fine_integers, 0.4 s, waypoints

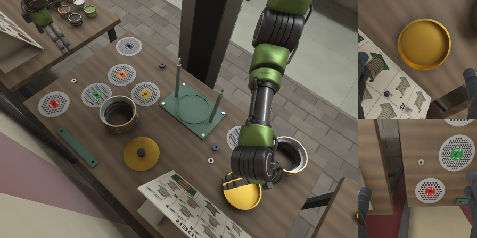R 342 -481 230, 0 0 -100, 30 95 0, 126, tips 0 -75 146, 12 74 147, -12 74 147. L 560 337 158, 0 0 -100, -42 91 0, 126, tips 0 75 145, 12 -74 147, -12 -74 147. Base. Camera 788 147 851, -45 -12 -89, -35 93 6
34237,-48051,23027,-4820,-31016,4,12610,0,-7486,14559,1151,7364,14674,-1152,7364,14673,56048,33660,15762,6816,-30644,36,12610,0,7518,14543,1152,-7408,14653,-1151,-7408,14653,0,0,0

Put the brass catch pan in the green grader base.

34273,-48004,18114,-4821,-31009,-8,12610,0,-7483,14560,1151,7360,14675,-1152,7360,14675,56087,33641,10909,6813,-30634,24,12610,0,7519,14542,1152,-7410,14652,-1151,-7410,14652,-3,0,-2
